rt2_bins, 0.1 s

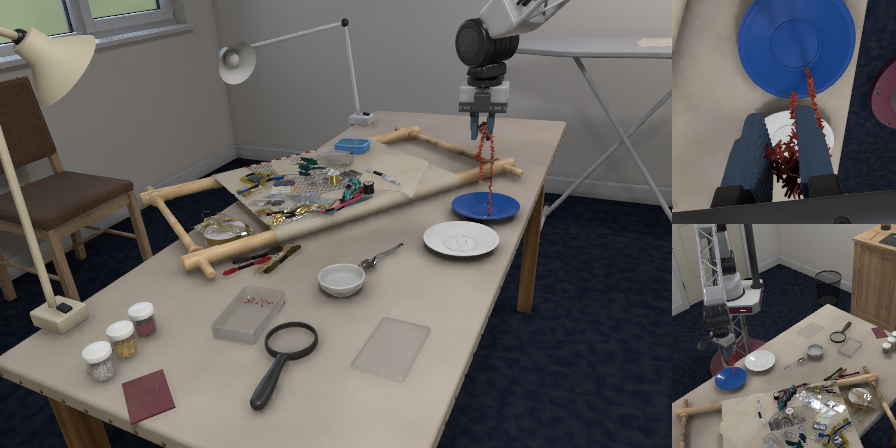R 902 168 187, 0 0 -100, -60 -80 0, 19. Camera -68 787 540, 86 -25 -44, -31 -95 -7

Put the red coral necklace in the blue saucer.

0 130 127 118 128 128 128 255
